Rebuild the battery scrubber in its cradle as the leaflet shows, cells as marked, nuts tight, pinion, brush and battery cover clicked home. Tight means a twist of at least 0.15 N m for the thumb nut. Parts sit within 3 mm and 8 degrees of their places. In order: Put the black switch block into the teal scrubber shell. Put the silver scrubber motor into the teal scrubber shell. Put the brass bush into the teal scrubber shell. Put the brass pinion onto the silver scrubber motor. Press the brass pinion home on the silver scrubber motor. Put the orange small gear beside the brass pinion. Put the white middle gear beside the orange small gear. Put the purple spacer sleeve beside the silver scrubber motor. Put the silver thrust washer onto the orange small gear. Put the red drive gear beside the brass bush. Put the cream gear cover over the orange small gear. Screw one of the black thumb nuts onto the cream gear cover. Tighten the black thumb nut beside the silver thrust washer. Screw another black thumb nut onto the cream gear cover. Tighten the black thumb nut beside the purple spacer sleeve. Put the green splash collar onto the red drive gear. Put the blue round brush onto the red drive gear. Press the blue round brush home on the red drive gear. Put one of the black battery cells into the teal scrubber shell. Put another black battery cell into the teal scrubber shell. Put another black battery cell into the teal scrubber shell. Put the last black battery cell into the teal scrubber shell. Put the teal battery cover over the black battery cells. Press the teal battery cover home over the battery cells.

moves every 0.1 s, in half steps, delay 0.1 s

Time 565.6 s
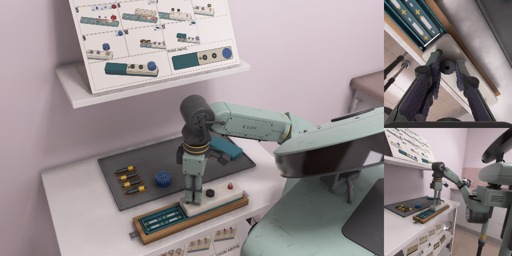C533 R506667425500600500520500598022e588640441

R500476500
R497466500
R487476502
R480490504
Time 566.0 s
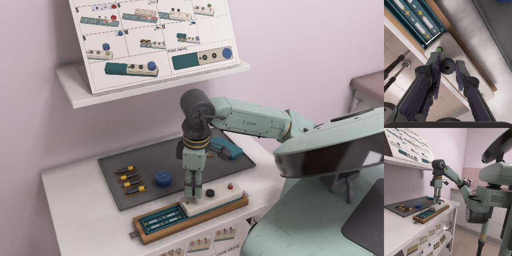C533 R505663425500600500520500598022e587639441

R485504503
R493508502
hold
hold
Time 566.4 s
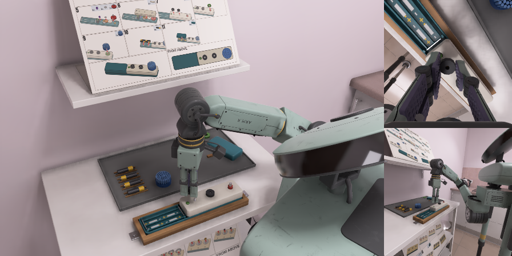C533 R503663426500600500520500598022e584638442

hold
R511504496e511500494
R520508496e521504491
R518514497
R508520499
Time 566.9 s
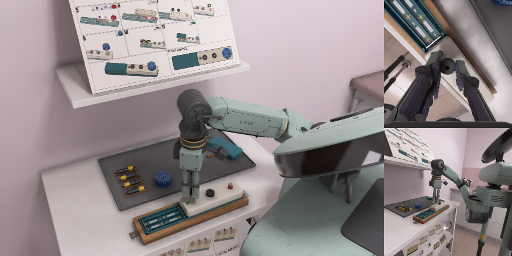C533 R504664425500600500520500598022e586638441

R503520500
R500516500
R502506501
R502504501
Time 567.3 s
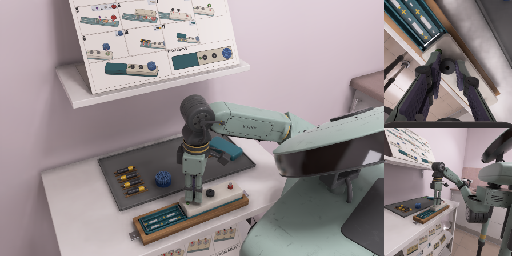C533 R506667425500600500520500598022e588640441

hold
R500504503
R497504503
R496504502
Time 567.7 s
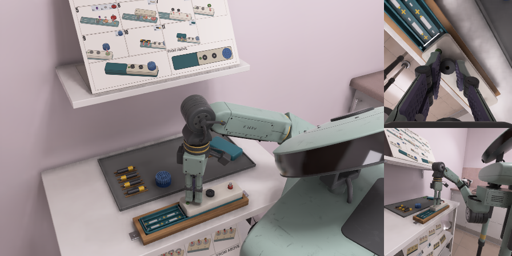C533 R506667425499600500520500598022e588641441

R496504499
R498504496
hold
R501504496
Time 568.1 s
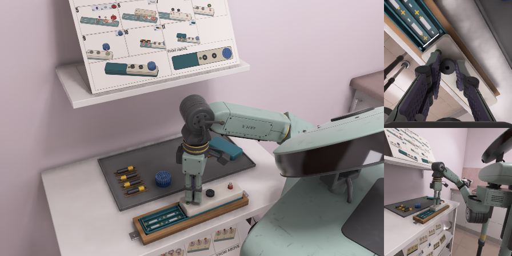C533 R505667425500600500520500598022e588640442

R503504497
R504504498
R503502503
hold
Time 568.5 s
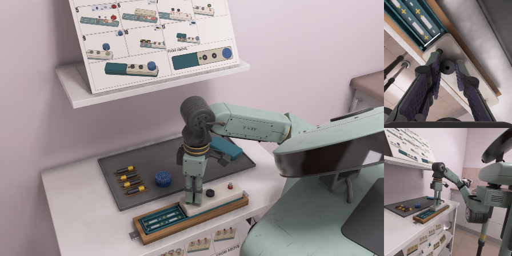C533 R506668425500600500520500598022e588641442

R500500503
R499500502
R499502502
R499504502
R499506502
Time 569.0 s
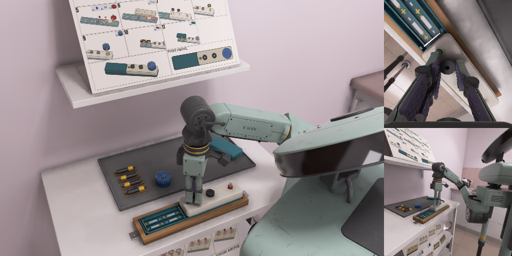C533 R506668425500600500520500598022e588641442

R499508502
hold
hold
R500504503500546500500e518468473
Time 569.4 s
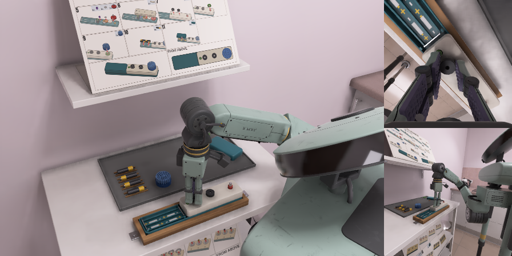C533 R506669425500600500520500598022e588641442

R500504503500594500500e525450459
R500504503500618500500e519464469
R502504504500620500500e507494492
R502504504500624500500e503502500
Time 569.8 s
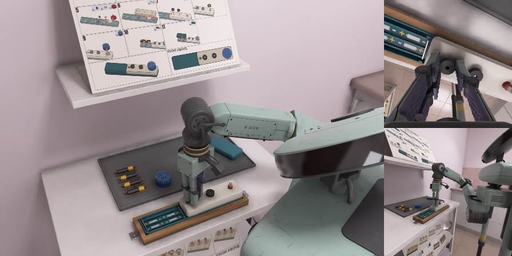C533 R506669425500600500573500568022e591635436

R500504503500622500500e502504501
R502504501502622501500e503504500
R502504501502624501500e504504498
R502504501502622501500e505500497
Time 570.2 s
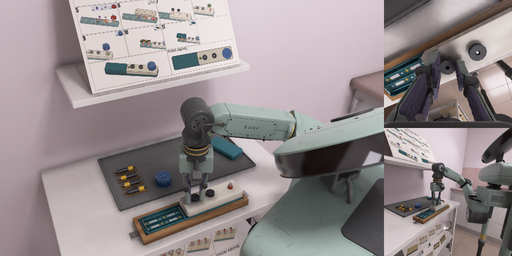C533 R506669425500600500599500489022e591635436

R500504503500622500500e502502501
R502504501500622500500e504504501
R502504501502620501500e503506503
R502504501502622501500e502504501
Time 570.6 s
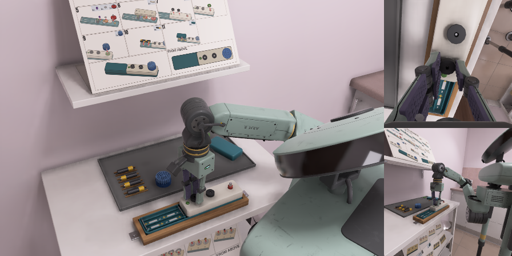C533 R506669424500600500557500418022e591634436

R502504501500622500500e503500497
R502504501500622500500e500502500
R502504501501622498500e499502502
R500504503501620498500e499502502
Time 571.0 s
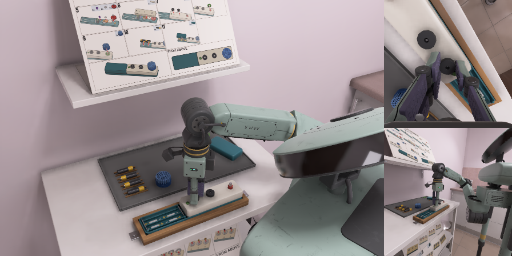C533 R506669424500600500476500403022e591635436

R500504503501624498500e500500500
R500504503501624498500e501498498
R500504503501624498500e500502503
R500504503501622498500e497502503
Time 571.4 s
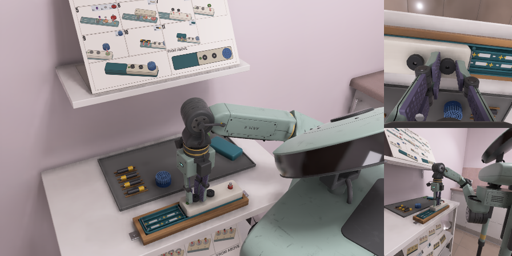C533 R506669424500600500411500455022e591635436

R500504503501622498500e500498500
R500504503501620498500e500500500
R500504503500624500500e500500500
R500504503500622500500e498498499
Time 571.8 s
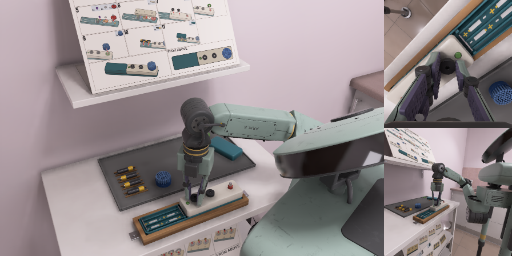C533 R506669425500600500408500538022e591635437

R500504503500612500500e498498499
R500504503500572500500e499502502
R500504503500532500500
hold
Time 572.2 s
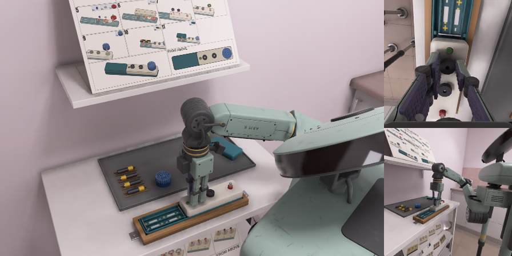C533 R506669425500600500448500585022e591635436

hold
R500504503500500500510
R500504503500500500506
hold
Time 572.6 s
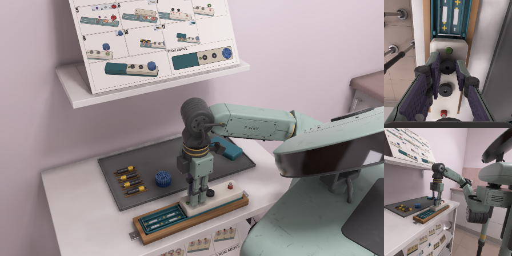C533 R506669425500600500449500586025e591635436

R500500500
R498500499500492500500
R500500500500452500500e495504503
R501498498500406500500
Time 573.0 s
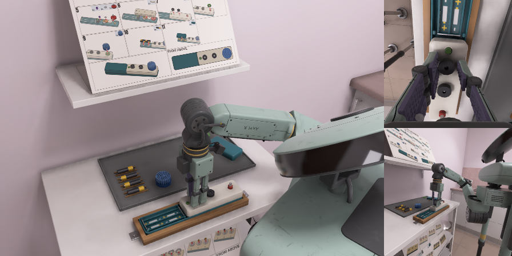C533 R505670425500600500444500583028e591635437

R503498500500382500500e486534525
R500500500500374500500e490518515
R500500500501374498500e496500502
R498498499501374498500e499498502
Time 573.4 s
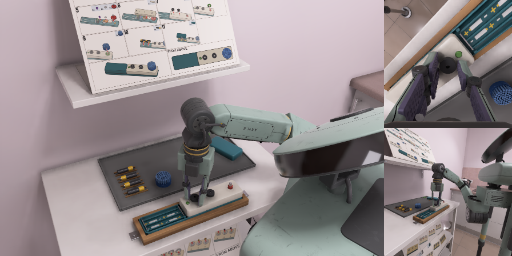C533 R506669425500600500401500515028e589640440

R500500500500376500500e501498498
R500500500500376500500e501498498
R501500498500374500500e501500498
R500500500500372500500e500500500
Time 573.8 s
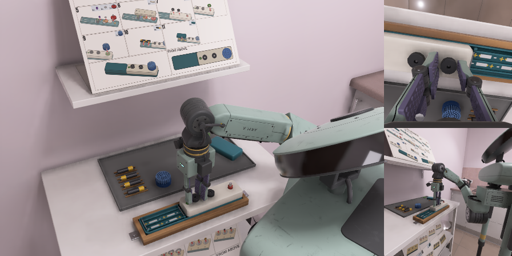C533 R506669425500600500426500433028e589640440

R500500500500374500500e500500500
R500500500500374500500e500500500
R500500500500374500500e500500500
R500500500500376500500e501498498
